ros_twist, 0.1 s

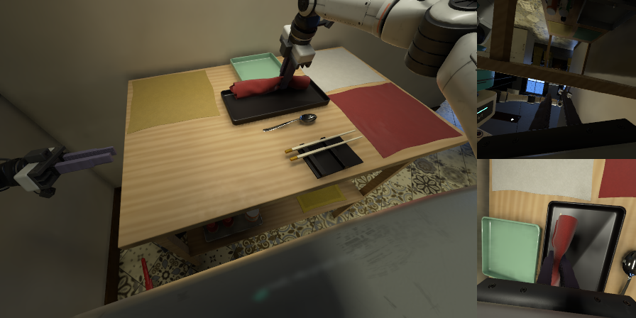R 682 -358 40, 24 0 -97, -97 0 -24, 15. L 525 224 30, 0 -100 -3, 94 1 -34, 25. Base. Head -17 54. Camera 140 -22 423, 56 -17 -81, -30 -96 0

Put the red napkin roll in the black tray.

right_twist: {linear: {x: -0.018, y: 0.003, z: -0.027}, angular: {x: 0.00, y: 0.00, z: 0.00}}
right_gripper: {position: 0.007}
left_twist: {linear: {x: 0.000, y: 0.000, z: 0.000}, angular: {x: 0.00, y: 0.00, z: 0.00}}
left_gripper: {position: 0.025}
cmd_vel: {linear: {x: 0.000, y: 0.000}, angular: {z: 0.00}}
head: {pan: 0.00, tilt: 0.00}
